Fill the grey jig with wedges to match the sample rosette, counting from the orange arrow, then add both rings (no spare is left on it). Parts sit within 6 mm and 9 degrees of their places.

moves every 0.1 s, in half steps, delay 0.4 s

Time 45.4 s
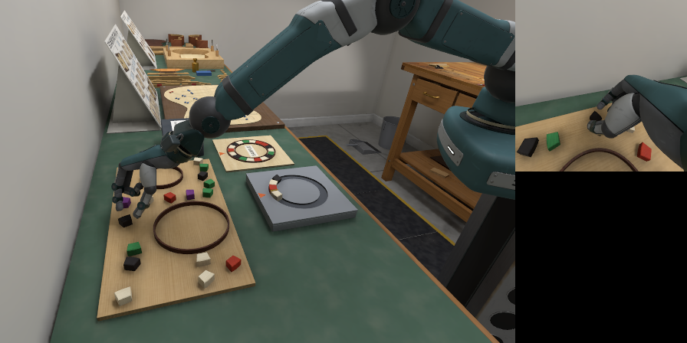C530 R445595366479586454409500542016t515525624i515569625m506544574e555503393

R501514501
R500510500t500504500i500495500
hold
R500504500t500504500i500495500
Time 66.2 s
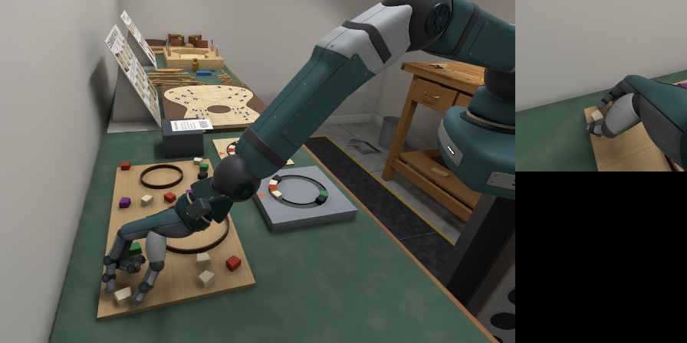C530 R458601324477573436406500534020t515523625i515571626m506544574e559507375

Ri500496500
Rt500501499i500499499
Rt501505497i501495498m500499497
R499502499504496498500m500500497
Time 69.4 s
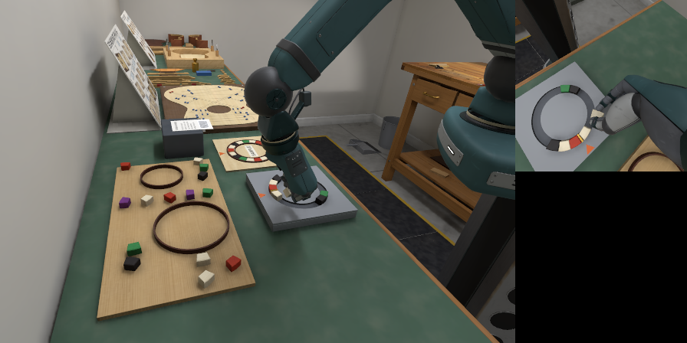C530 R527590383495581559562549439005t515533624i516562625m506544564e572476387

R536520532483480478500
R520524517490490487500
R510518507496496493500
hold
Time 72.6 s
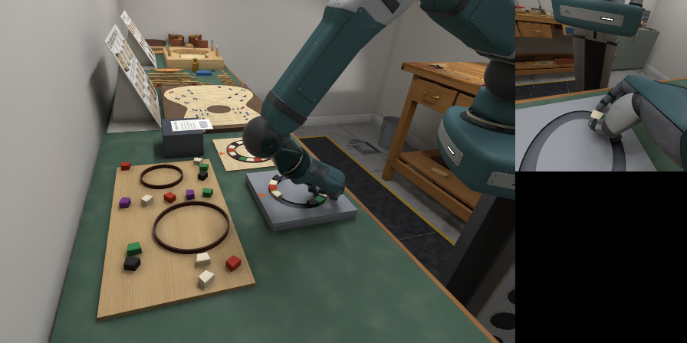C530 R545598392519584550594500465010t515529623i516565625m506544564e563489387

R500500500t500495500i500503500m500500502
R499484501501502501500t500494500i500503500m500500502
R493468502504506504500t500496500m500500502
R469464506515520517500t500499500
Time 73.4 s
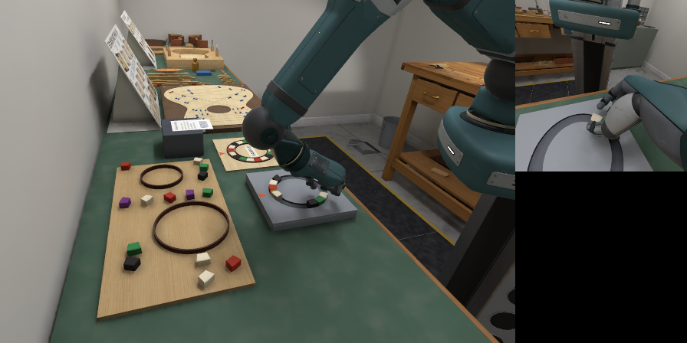C530 R544593392519583552592504461017t515524624i515569625m507543573e564487388

R401504516531576546500m500500501
R400504518526578545500
R400504521521578545500
R400502523517580543500
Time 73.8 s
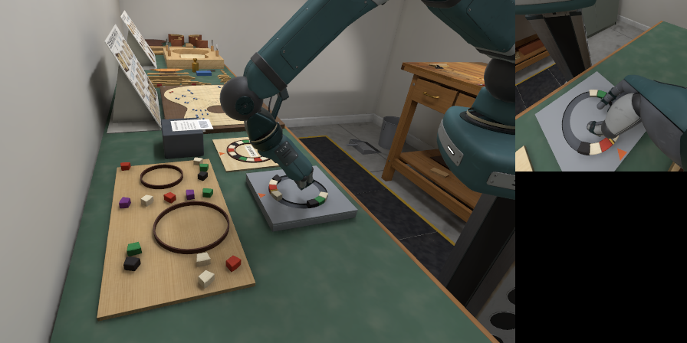C530 R523590396521574564555545430017t515524624i515569625m507543574e563486394

R400502523512582542500
R400500523507582542500
R402500525504582542500
R403500526498582542500
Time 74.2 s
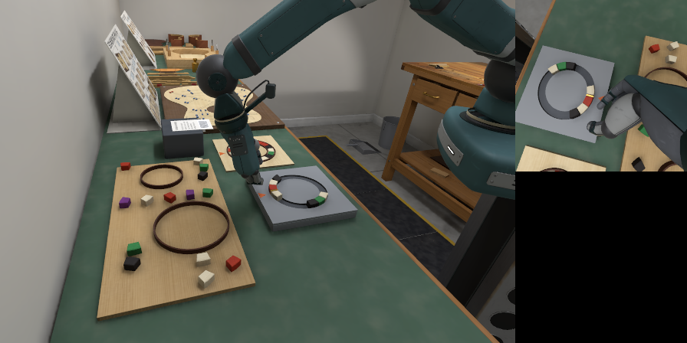C530 R505590399534572561500565424017t515524624i515569625m507543574e560489398

R404500528494582541500
R404500528488582541500
R409500529484580543500
R410500527478576543500
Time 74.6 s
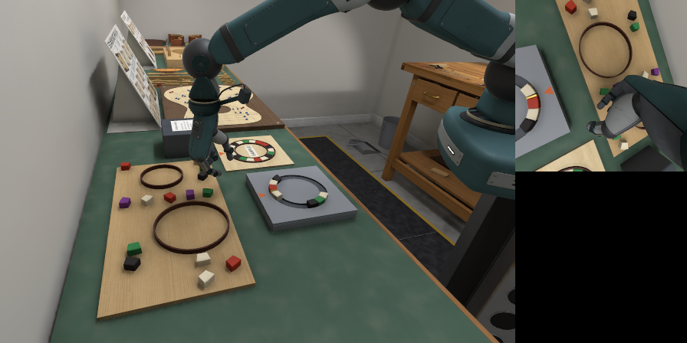C530 R484589404543581540439559447017t515524624i515569625m507543574e558494403

R410500527476574543500
R412504529470572543500
R412504529466570545500
R414508526460566545500
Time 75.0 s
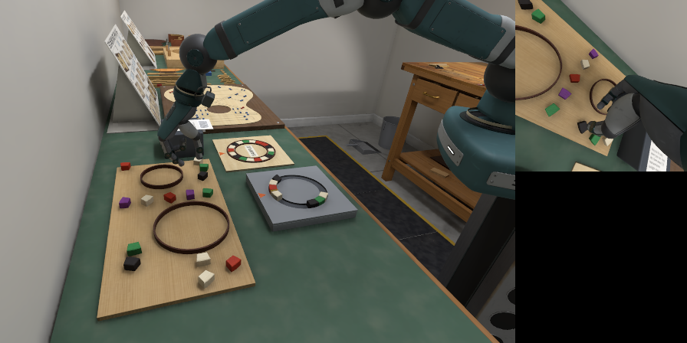C530 R463589409532595507406532492017t515524624i515569625m507543574e556498408

R417512526457562545500
R426518523458552541500
R437524520464540535500
R459532514474526525500
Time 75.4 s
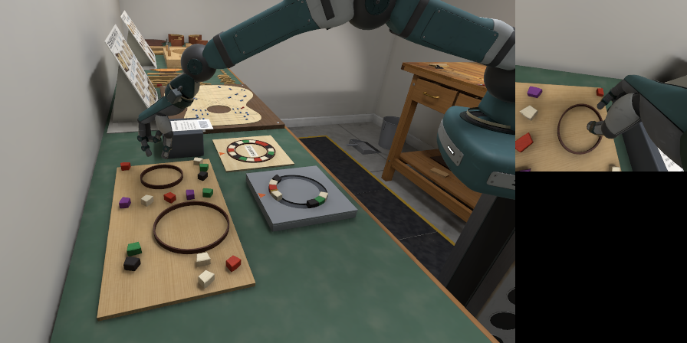C530 R440589414492596472410505544017t515524624i515569625m507543574e554505412

R479536508485514516500
R490524504493506507500
hold
hold
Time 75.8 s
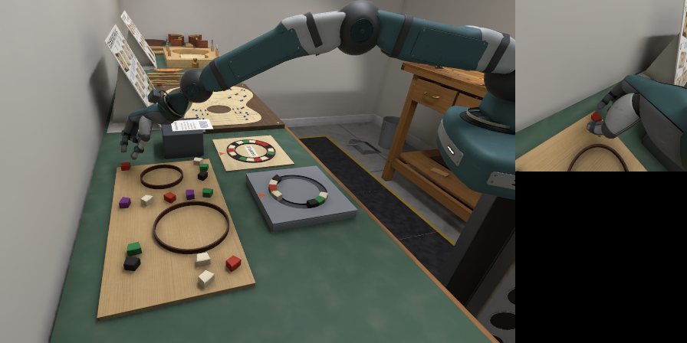C530 R426592417461582458427500568017t515524624i515569625m507543574e551515414

hold
R494514506508494494500
R489524509514488488500
R492526506510492490500
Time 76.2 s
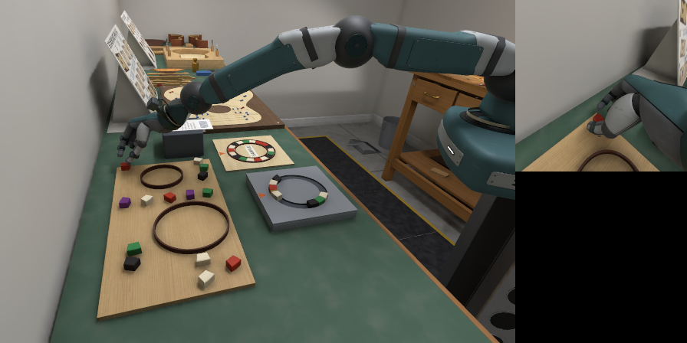C530 R424595417455578456430500571017t515524624i515569625m507543574e550522414

R497522503
R500514500
R500510500t500504500i500495500
hold
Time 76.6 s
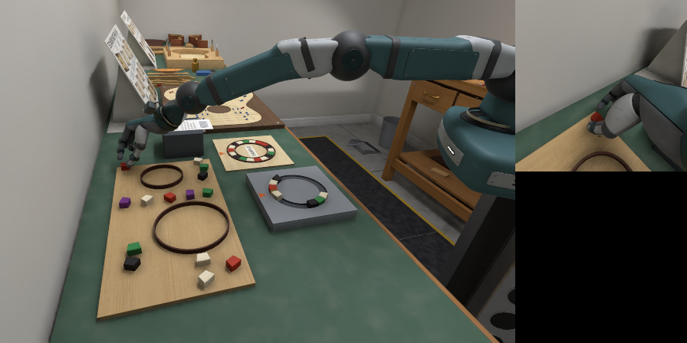C530 R423599419463583459426500567017t515524624i515569625m507543574e550531415

Rt500504500i500495500
Rt500504500i500495500
Rt500504500i500495500
Rt500504500i500494500
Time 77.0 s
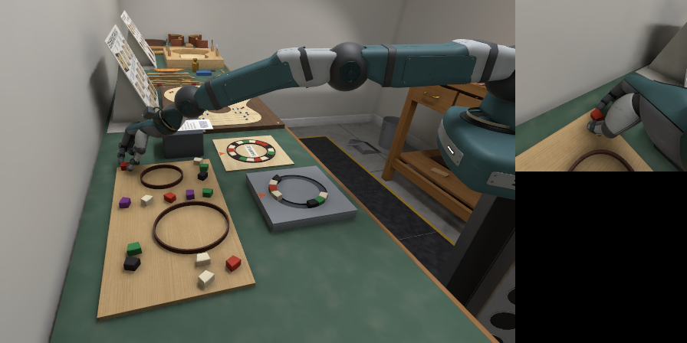C530 R423601419463583459426500567014t515526624i515567626m507543574e550534415

Rt500504500i501494500
Rt500502500i500496499m500500499
Rt500506498i501493497m500500497
Rt501506498i501494497
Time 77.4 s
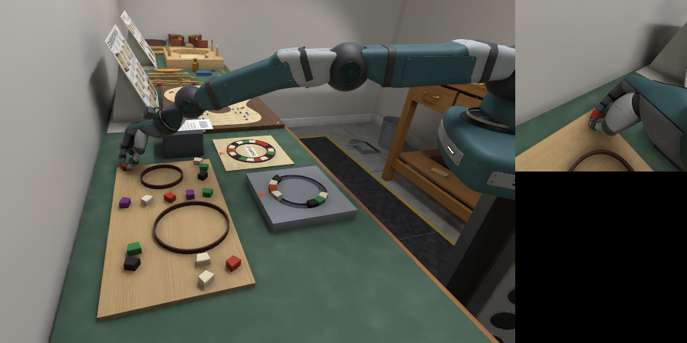C530 R423601419463583459426500567007t515530624i515561626m507543574e550534415

Rt501509498i501492498m500500497
Rm500500497
R500500500m500500497
R500486500m500500497
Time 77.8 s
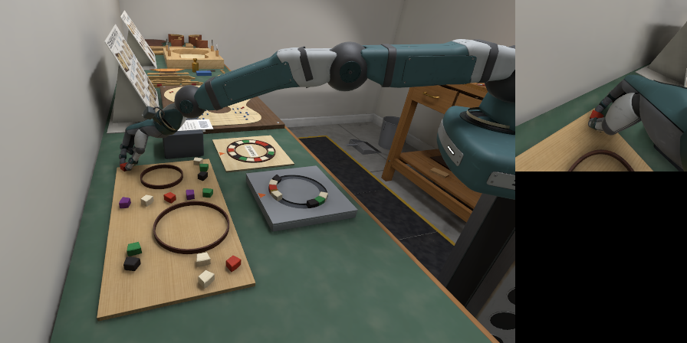C530 R423601419463583459426500567006t515530624i516559625m507543573e550534415

R503468500504496498500
R521454495514486491500m500500497
R542452491525474480500
R562462484536460471500
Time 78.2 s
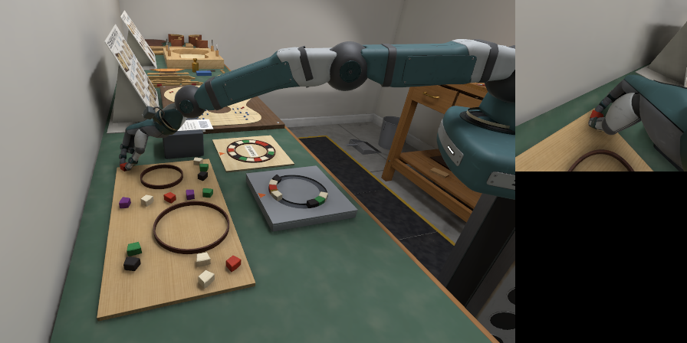C530 R423601419463583459426500567006t515531625i515560626m507543569e550534415

R575480480542448465500m500501498
R582492478542440462500
R584498478539436462500
R586500477534432461500
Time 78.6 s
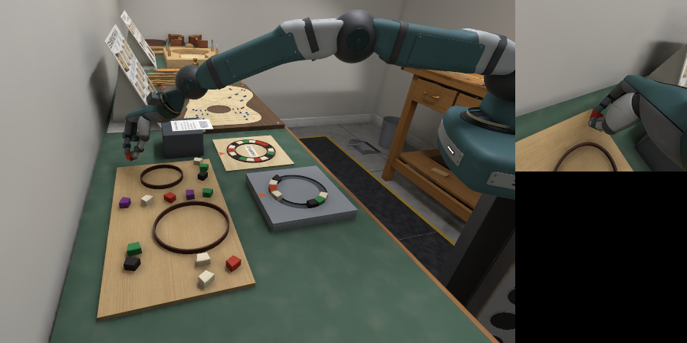C530 R430591418476591466417499556006t515531625i515560626m507544566e551519414

R587502475532430461500
R589504477527428463500
R589506477523426464500
R590506478520424464500
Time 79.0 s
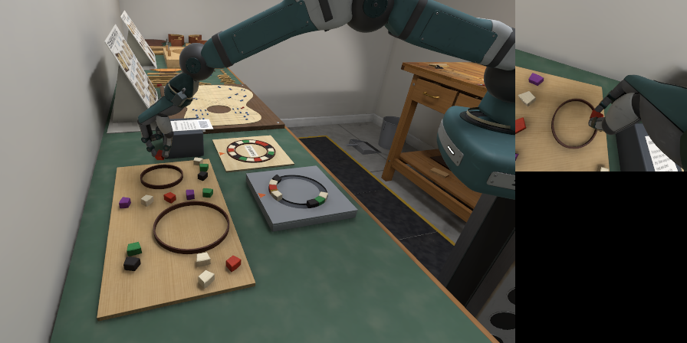C530 R449590414511599492402512516006t515531625i515560626m507545565e554504412

R591506477516422463500
R594504477512420464500
R594504479509420464500
R596504481503420465500
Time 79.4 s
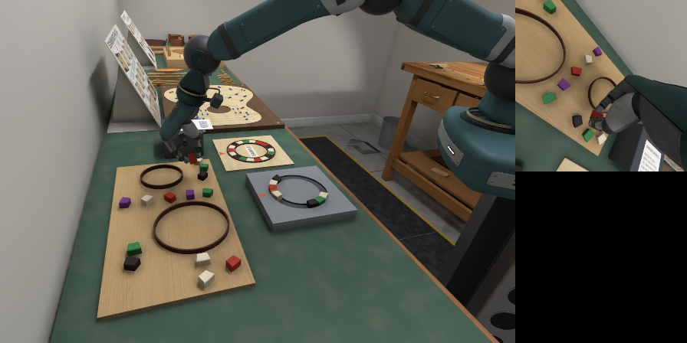C530 R468590411531592524412538470006t515531625i515560626m507545565e557496409

R596506481499420463500
R597504482496420463500
R597502485492422465500
R597502485488422463500
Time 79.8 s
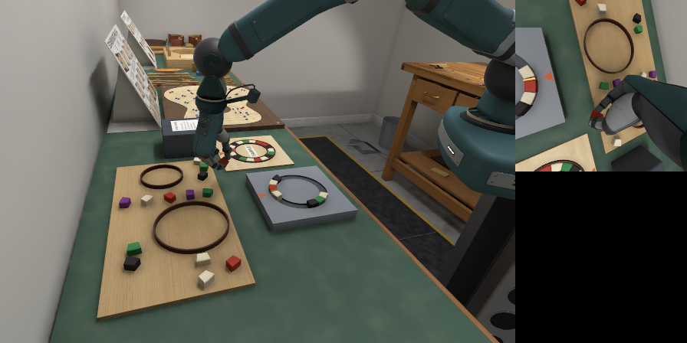C530 R489590407530581550455559433006t515531625i515560626m507545565e560489405

R596502487484424462500
R596502489481426462500
R595500491476426461500
R595502491474428461500
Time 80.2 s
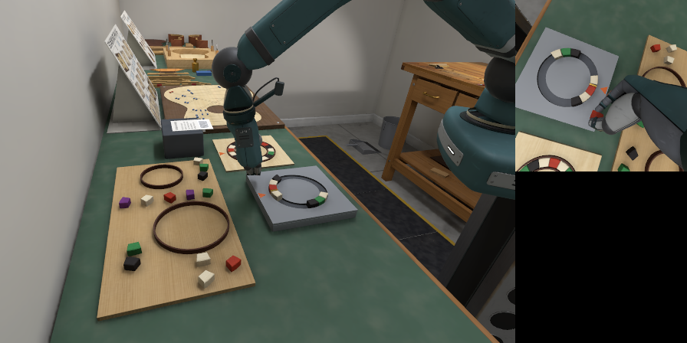C530 R509590404516577562515560421006t515531625i515560626m507545565e564483401

R590504492471434461500
R579506495471442464500
R565510496474454469500
R544518498483470478500
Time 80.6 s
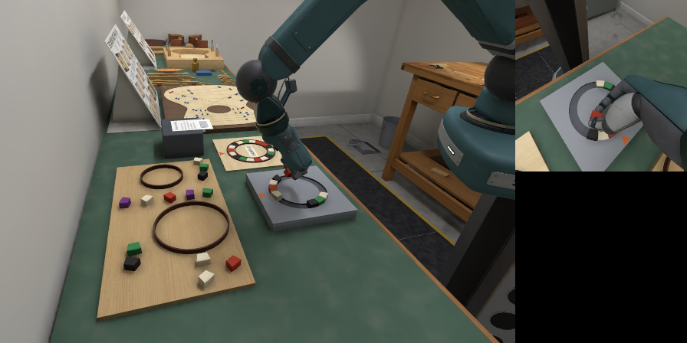C530 R531590401504585552574533442006t515531625i515560626m507545565e569477397

R525522499490484487500
R510516501494492494500
hold
R500502500
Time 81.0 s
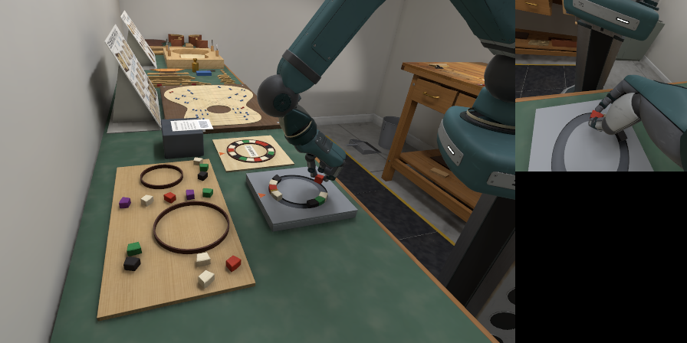C530 R546592399507592538594506468006t515531625i515560626m507545565e570476395

hold
R500502500501502499500
R500504497504504498500
R500508494507506498500
R501514496506504497500
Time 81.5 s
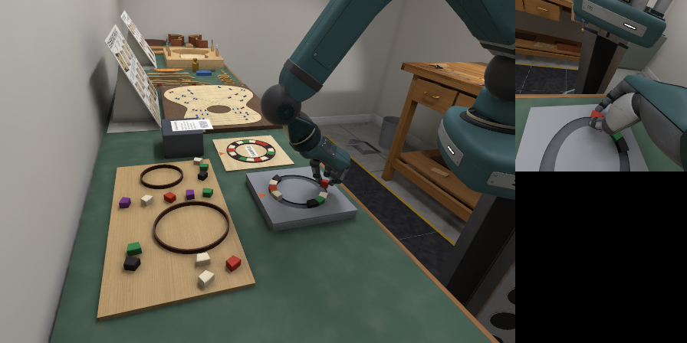C530 R547594399508593536596503471006t515531625i515560626m507545565e569477395

R500516497
R500512492503500500500
R498508484504500498500
R497504480506500497500
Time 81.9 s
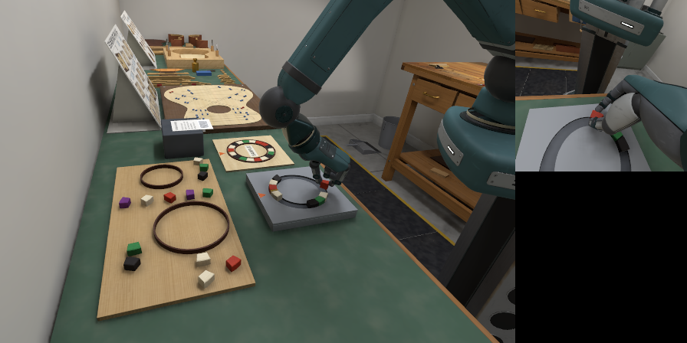C530 R547594398510592538595503469006t515531625i515560626m507545565e568478394

R495504479508500497500
R494504480508500497500
R494502483506500497500
R496502490
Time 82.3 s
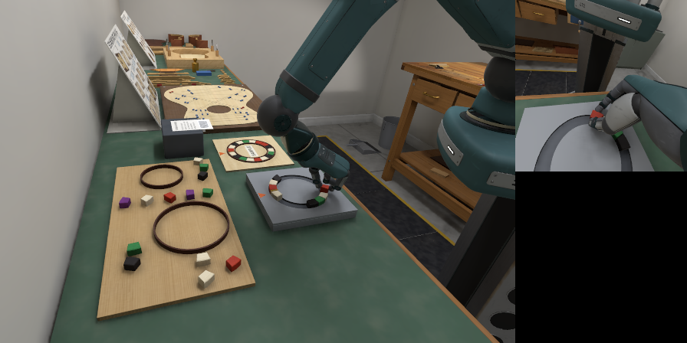C530 R547597397511591541595503468006t515531625i515560626m507545565e567481392

R500506497
R500510500
R500512500t501506498i501494498
Rt500502500i500498500
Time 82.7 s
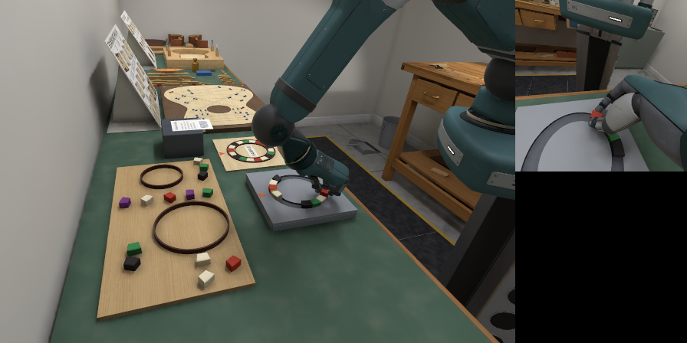C530 R546597392513588546595502468006t515531625i515560626m507545565e565484388

Rt500499500i500501500
Rt500497500i500503500
Rt500495500i499505500
Rt500495499i499508499m500498503
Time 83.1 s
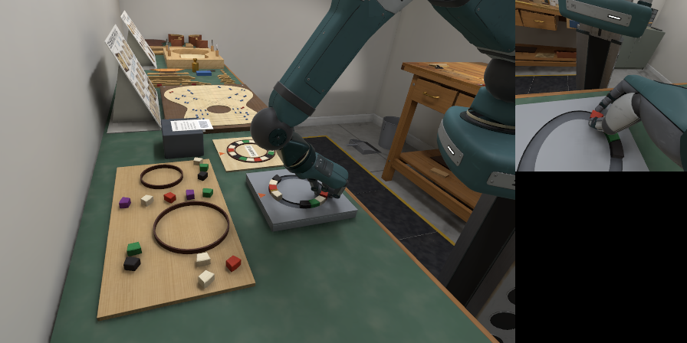C530 R546598392513588546595502469006t515531625i515560626m507545565e565485388

Rt500499500m500498504
Ri500506499m500500503
Ri501500500m500500502
Ri500498500m499500502
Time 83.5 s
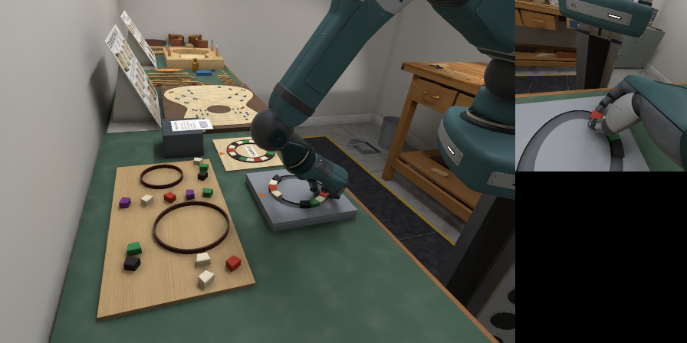C530 R546598392513588546595502469011t515528625i515562626m507545565e565485388

Rm499500506
hold
hold
R500498500
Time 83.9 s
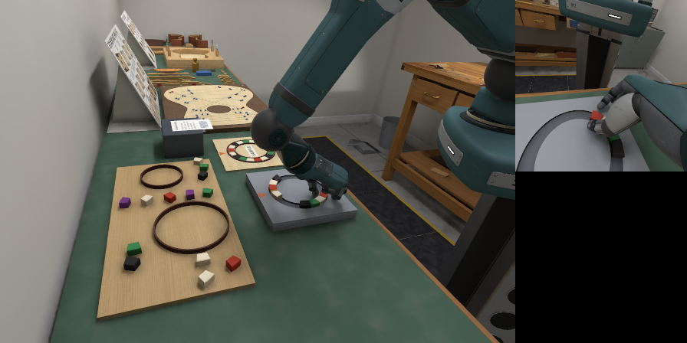C530 R546598392513588546595502469015t515526625i515569625m507543568e565485388

R500488500e503486500
R500472500e501470501
R500458500e503456500
R501448501e506448503
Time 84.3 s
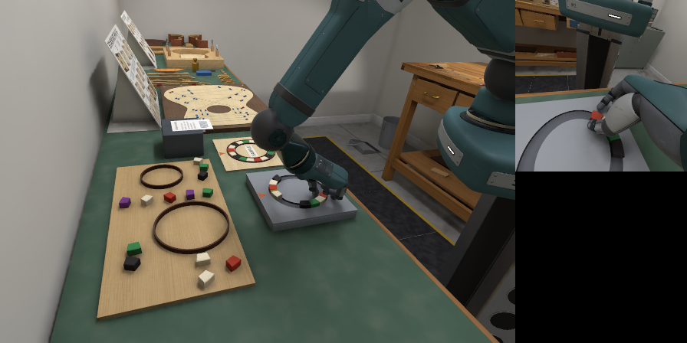C530 R546598392513588546595502469013t515527625i515567625m506543574e565485388

R501454501e504452501
R500462500e500458500
R500462500e500458500
R500460500e500456500
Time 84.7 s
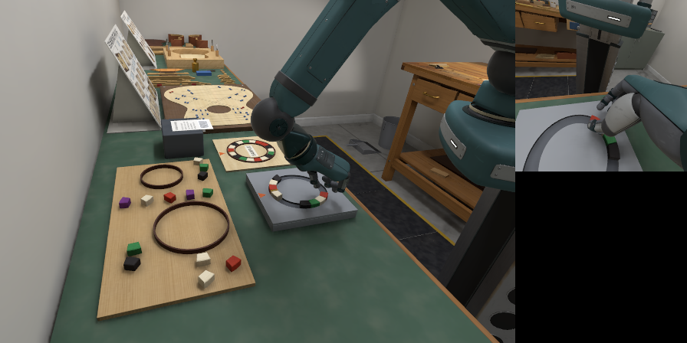C530 R546592392513588546595502469013t515527625i515567625m506543574e565479388

R500460500e500456500
R500462500e500458500
R500472500e497464500
R500488500e496480499
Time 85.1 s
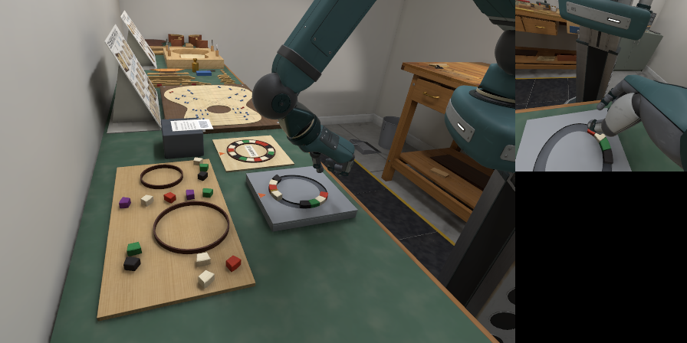C530 R546582392513588546595502469013t515527625i515567625m506543574e566470388

hold
hold
hold
hold
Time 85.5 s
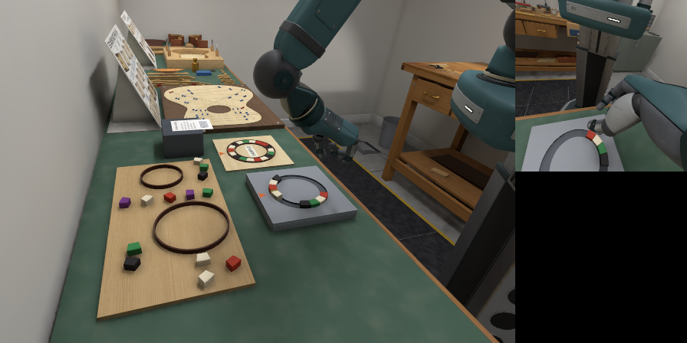C530 R546574392513588546595502469013t515527625i515567625m506543574e565461388

R494502492507506507500t500497500i500502500
R485506481515514517500
R475512471520524528500i500502500
R465514461523534536500
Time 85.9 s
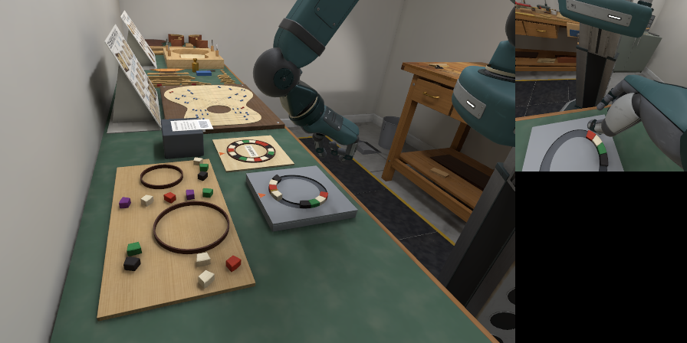C530 R546573392513588546595502469013t515527625i515567625m506543574e565461388

R457516453526544545500
R452518446525554549500
R449518446521562550500
R447518449514568549500
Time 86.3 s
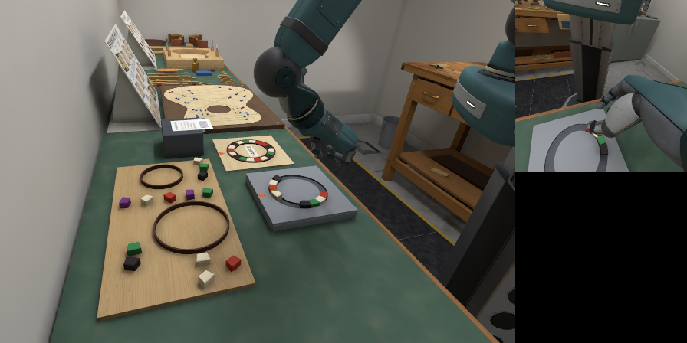C530 R543574388508584553590516460017t515524625i515569625m506543574e566460386

R444518452508570549500
R442516450502572547500
R444516452497576544500
R442516453491578541500
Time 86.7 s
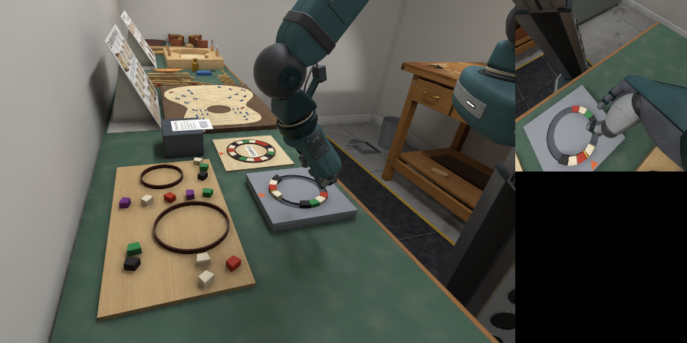C530 R533577377505575566557552437018t515524625i515569625m506543574e567460381

R444514455485578539500
R445512453481578537500
R447512455474578536500
R448514456468578533500
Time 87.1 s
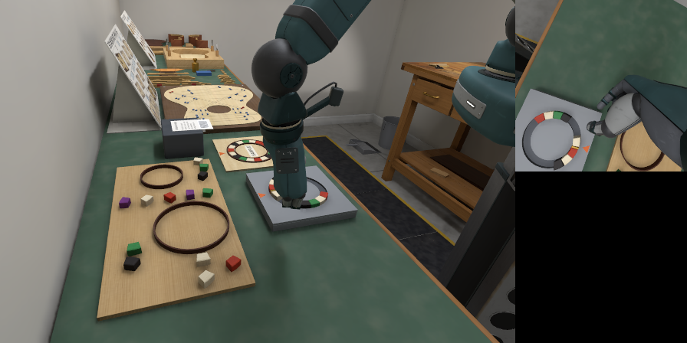C530 R520581364517577561489563423018t515524625i515569625m506543574e568461379

R450514457462576531500
R450516457458574529500
R452518457454572525500
R455522460448568522500
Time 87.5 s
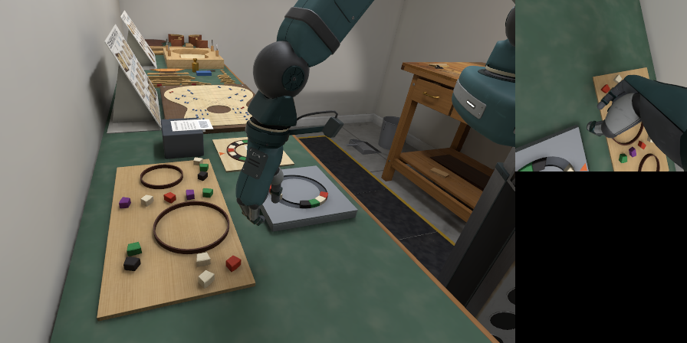C530 R509584354525588540439546436018t515524625i515569625m506543574e568461378

R460528464451558519500
R467532471455546515500
R478536482468532511500
R490534490480518506500
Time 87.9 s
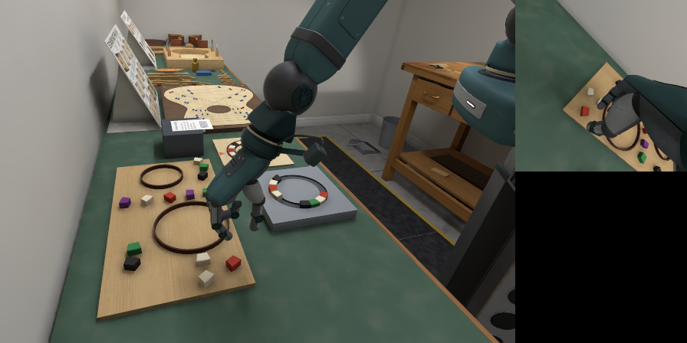C530 R498587343517599499406516471018t515524625i515569625m506543574e567463377

R497522497490508504500
hold
R500504503
hold
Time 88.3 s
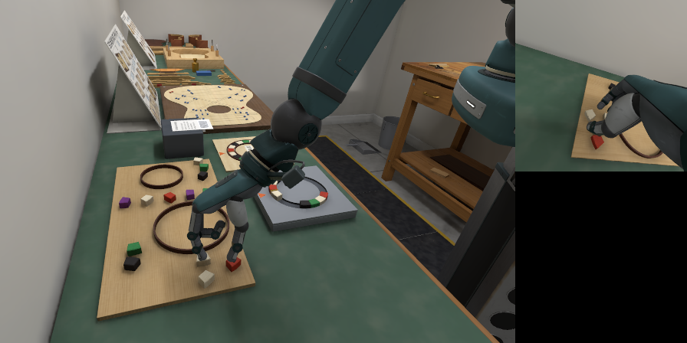C530 R490593335500594465400502503018t515524625i515569625m506543574e563471375

hold
hold
R490512496
R481522493501498499500
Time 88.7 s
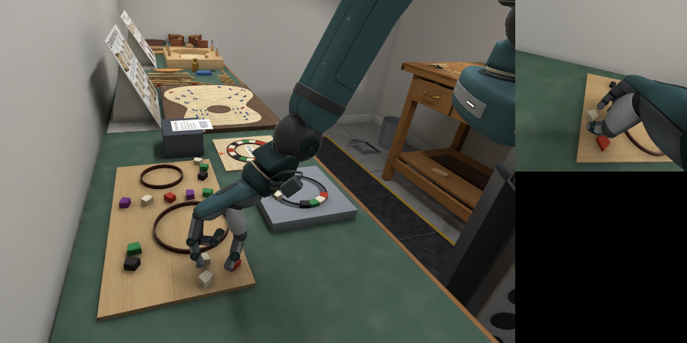C530 R490595335497592461400500507018t515524625i515569625m506543574e562474375

R486526495
R494522500
R499514501
R501508501t500507500i500496500
R500506500
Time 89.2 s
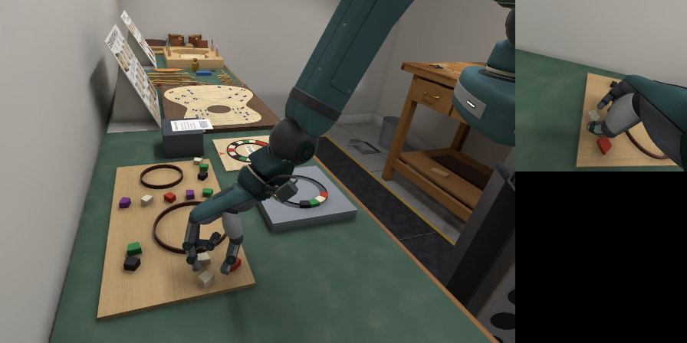C530 R488598334498592462400500507018t515524625i515569625m506543574e561477374

Rt500507500i500496500
Rt500506500i500495500
Rt500505500
Rt500505500i500495500
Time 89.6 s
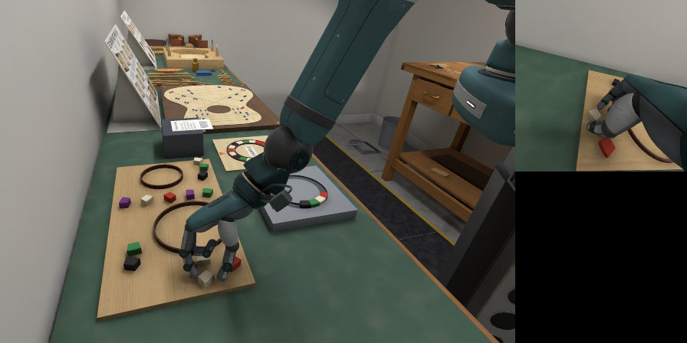C530 R487601334498592462400501506014t515527625i515568625m506543574e560480374

Rt500502499i500498499
Rt501506498i501495498m500500498
Rt501507497i501493498m500500497
hold
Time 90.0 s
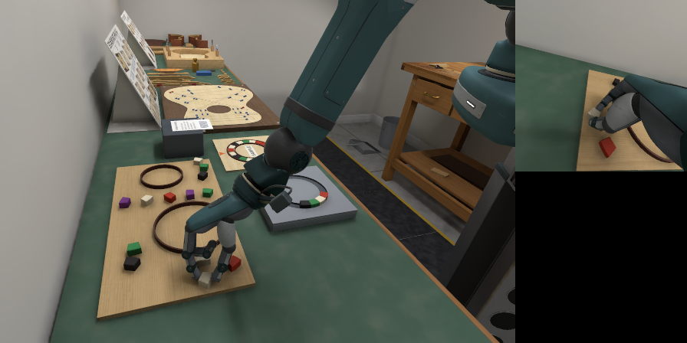C530 R487601334498592462400500506006t515533625i515564626m506543574e560480374

R501498501m500500497
R501484501m500500497
R504468504500500500500m500500497
R519456521503500500500
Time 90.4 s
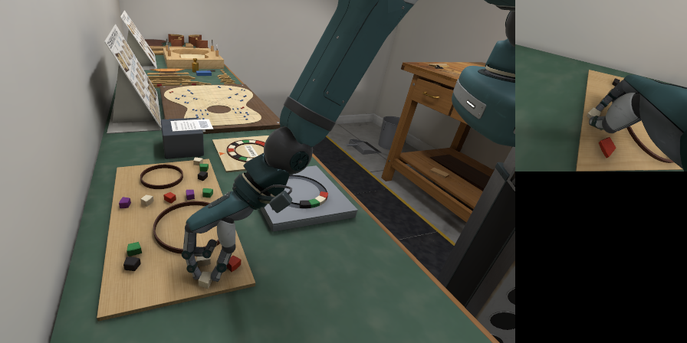C530 R487601334498592462400500506004t515534624i516563625m506544573e560480374

R538452542506500500500m500500497
R561466567508500500500
R577484585508500500500
R584496591510500498500m500501498
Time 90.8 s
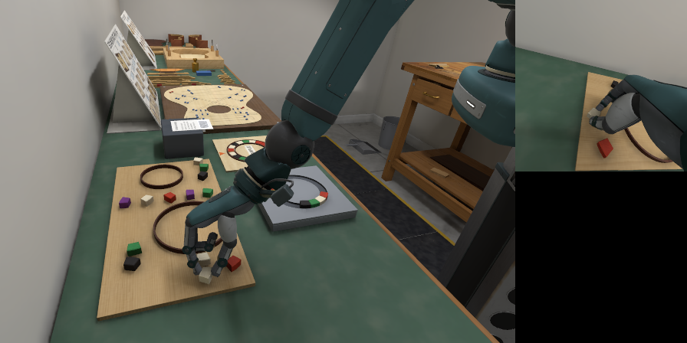C530 R488597334498592462400500506004t515534624i515563625m506544569e561476375

R587502594511502497500
R587504594511504497500
R586502596511504497500
R586502596510506496500
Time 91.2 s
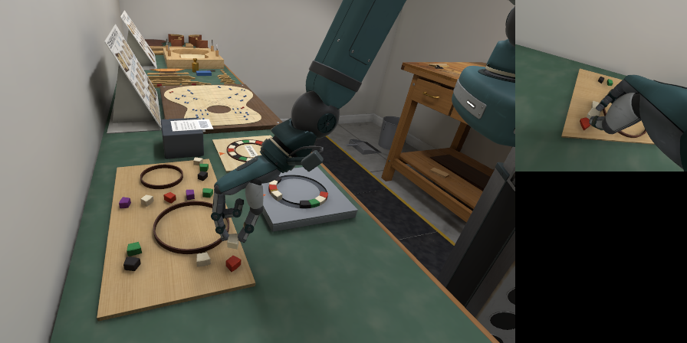C530 R502589350497594467400499506004t515534624i515563625m506544566e567460382

R587504597510508496500
R586504596510508496500
R581504594510510496500
R574508585508512497500
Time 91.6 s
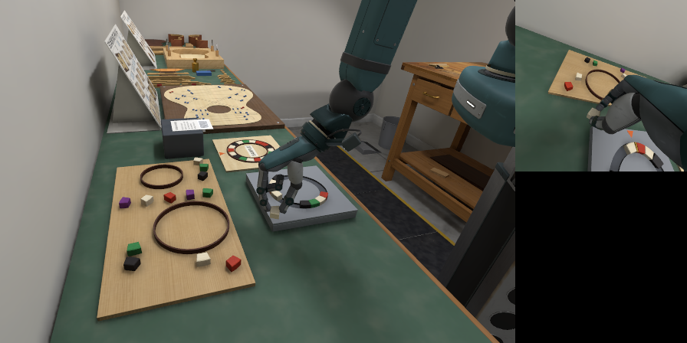C530 R518589368498596473400500508005t515534624i515563625m506545565e569455389

R562512571506510497500
R541518550506508497500
R522522529
R509516514
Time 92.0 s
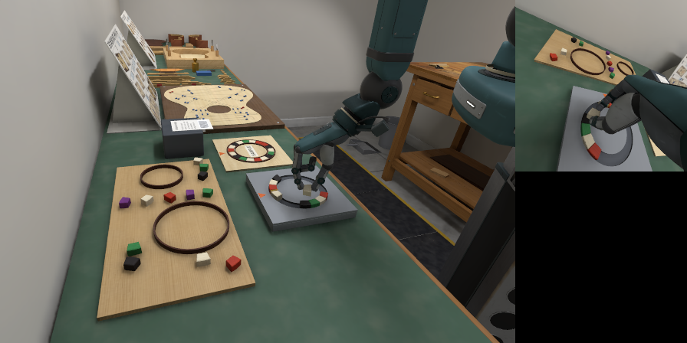C530 R536589388499598480401502515005t515534624i515563625m506545565e570450399

R503508506
hold
hold
R504508504490516507500
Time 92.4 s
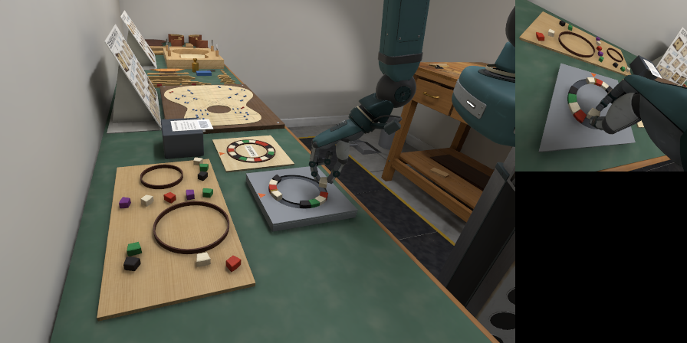C530 R546593399499599483402503520005t515534624i515563625m506545565e567453405

R509514508479530513500
R507518507485522510500
R504518501
R501512493497502503500
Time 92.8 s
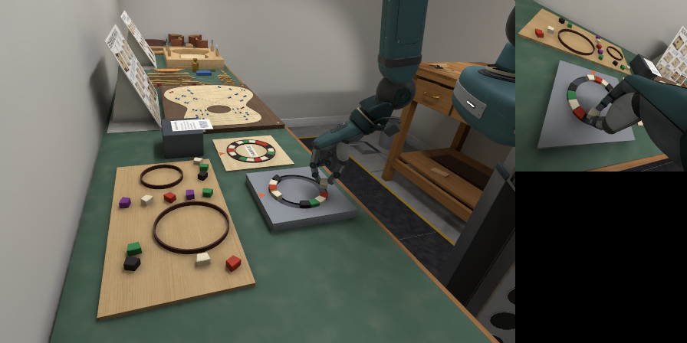C530 R546593399499599484402503521005t515534624i515563625m506545565e567454406

R500508489496502502500
R498506484496500502500
R498504484496500502500
R498502484496500502500
